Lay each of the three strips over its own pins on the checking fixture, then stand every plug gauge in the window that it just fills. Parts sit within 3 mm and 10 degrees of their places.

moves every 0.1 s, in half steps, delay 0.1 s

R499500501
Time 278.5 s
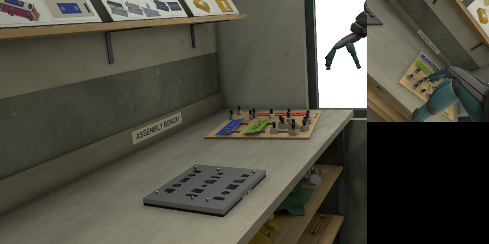C512 R635546619500600500416500554081t513490603i518589604m503590605e708488548

R490506510t500506501i500494501m500494500
R480514523499498499500t500511501i500489501m500489500
R462526544499498496500t500506502i500496501m500497500
R446538564499496496500t500510502i500495501m500496500
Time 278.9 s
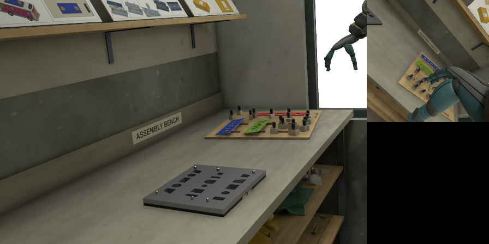C512 R633548621500600500415500553072t513497605i518581606m503582605e706488550

R429552581497494494500t500503500i500498500m500497500
R418560596497494494500t500502500i500497500m500498500
R409564607499494493500t500506500i500496500m500497500
R405566611500494492500t500499499i500500499
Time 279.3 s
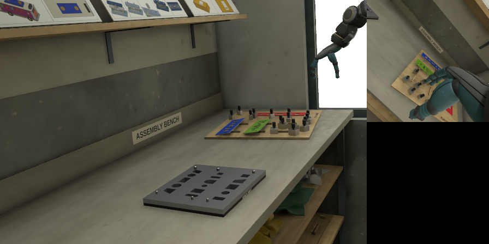C512 R622556634504600497414505551065t513501605i518578606m503580605e689483561

R402566614501494493500t500501500i500499500
R402570614500492494500t500507500i500495500m500496500
R404574613497492494500t500499500i500499500m500499500
R404574613497492494500t500504500i500496500m500498500
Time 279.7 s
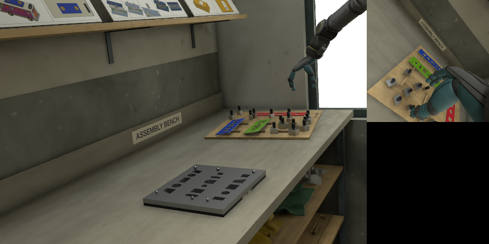C512 R606566652509600497412510547058t513506606i518575606m503577605e655490572

R405572609497492494500t500494499i500504500m500501500
R409570604499494496500
R419562594497494497500
R432554581497496497500m500501500
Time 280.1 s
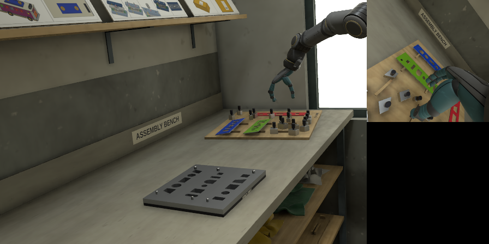C512 R591577669514599495411515543063t513502605i518577606m503577605e639509590

R454538556
R473522530500498500500
hold
hold
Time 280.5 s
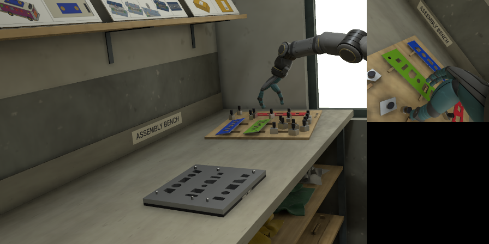C512 R584584678516599494410517541065t513501605i518578606m503578605e639529604

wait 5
R501498501
hold
hold
hold
B501500500
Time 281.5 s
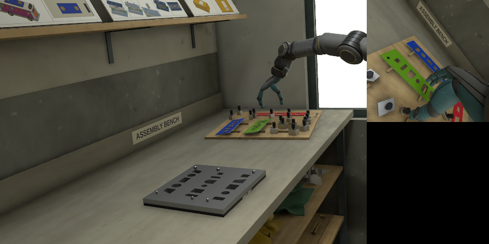C512 R583583678515599495410516541065t513501605i518578606m503578605e639530605

B509503501
B523508502
B538513504
B548517505
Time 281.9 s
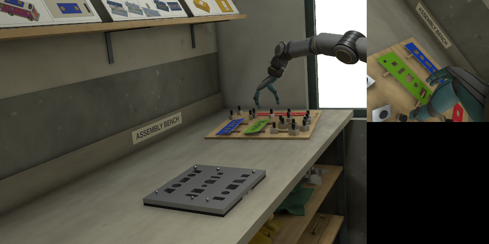C512 R578583679515599495410516541065t513501605i518578606m503578605e635530606

B554519506
B555519506
B551518505
B541514504
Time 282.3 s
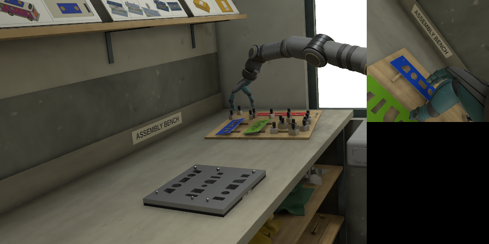C512 R552584683515599495409516539065t513501605i518578606m503578605e613530610

B528510503
B513504502
hold
hold
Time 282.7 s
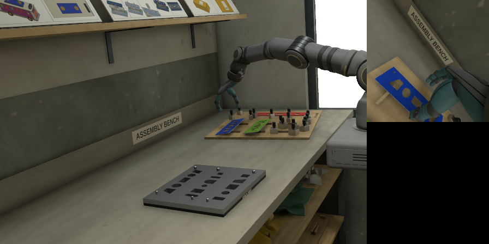C512 R541584684516599495409516539065t513501605i518578606m503578605e599530612

hold
hold
hold
hold
R497512503
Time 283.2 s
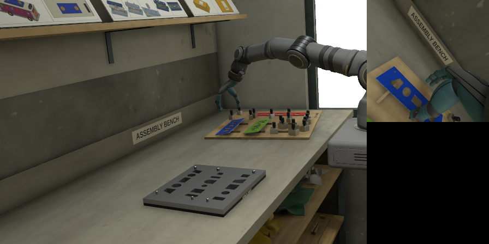C512 R541583684515599495409516539065t513501605i518578606m503578605e599530612

R493526504
R489544503
R489556503500498500500
R492564500
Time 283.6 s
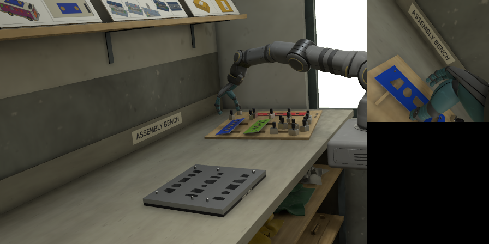C512 R540588685515599495409516539065t513501605i518578606m503578605e599533613

R497568500
R500562500
R501554501
R500538506
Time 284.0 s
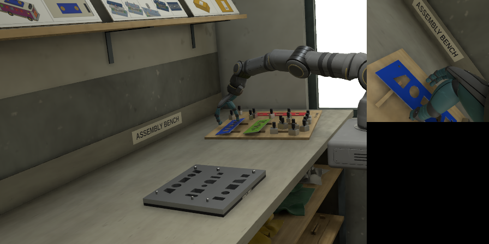C512 R539599685516599495409516538065t513501605i518578606m503578605e599539614

R498526507
hold
R499506504
hold
